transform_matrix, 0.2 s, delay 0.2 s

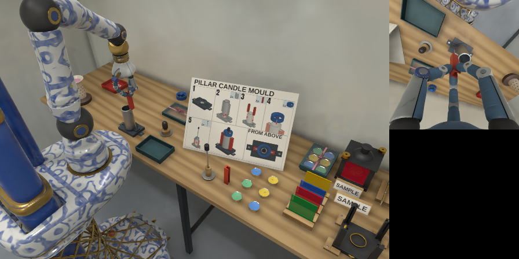R 355 95 220, -1 2 -100, 1 100 2, 11, tips 0 -12 144, 13 6 146, -14 6 146. Base. Camera -268 -789 885, 58 50 -65, 62 -79 -5
matrix: -1.000 0.011 -0.010 0.355 0.010 1.000 0.019 0.095 0.010 0.019 -1.000 0.220; gripper: 0.011; thumb: 0.000 -0.012 0.144; index: 0.013 0.006 0.146; middle: -0.014 0.006 0.146
base: 0.000 0.000 0.000

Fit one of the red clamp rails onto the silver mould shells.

matrix: -1.000 0.008 -0.010 0.355 0.007 1.000 0.024 0.097 0.010 0.024 -1.000 0.209; gripper: 0.001; thumb: 0.000 -0.004 0.141; index: -0.005 0.000 0.137; middle: 0.003 0.001 0.137
